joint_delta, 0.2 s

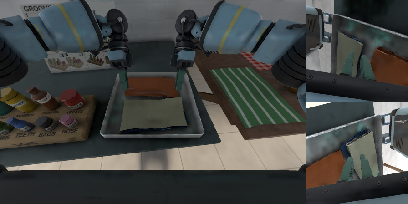R joints 133 17 -103 65 -46 106 -38, 511 -102 88, -62 10 -78, -78 0 62, 18. L joints 134 18 -105 66 -45 105 -39, 511 111 89, -61 -10 -78, 79 1 -62, 18. Torso joints 296. Base. Head 0 54. Camera 221 0 386, 58 0 -81, 0 -100 0

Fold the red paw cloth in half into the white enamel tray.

R528520507543483475516537 L533515500540489472514537 B500500500
